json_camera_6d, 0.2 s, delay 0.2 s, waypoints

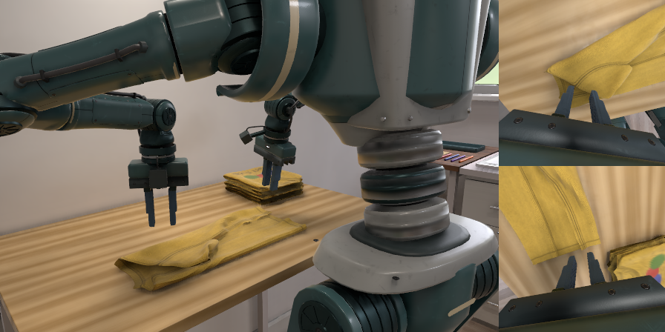R 54 46 1031, -10 92 38, -59 -36 72, 21. L -175 107 788, 1 97 23, 99 -5 15, 30. Base. Camera 1186, -2 -97 -23
{"right": {"position": [0.054, 0.046, 1.031], "rotation": [-0.800, 0.157, -0.579, -0.592, -0.363, 0.719], "gripper": 0.021}, "left": {"position": [-0.175, 0.107, 0.788], "rotation": [-0.159, -0.229, 0.960, 0.987, -0.047, 0.152], "gripper": 0.030}, "base": [0.000, 0.000, 0.000]}

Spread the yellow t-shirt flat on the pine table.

{"right": {"position": [0.054, 0.046, 1.031], "rotation": [-0.798, 0.160, -0.581, -0.595, -0.363, 0.717], "gripper": 0.021}, "left": {"position": [-0.195, 0.118, 0.786], "rotation": [-0.438, -0.209, 0.874, 0.899, -0.115, 0.423], "gripper": 0.030}, "base": [0.000, 0.000, 0.000]}
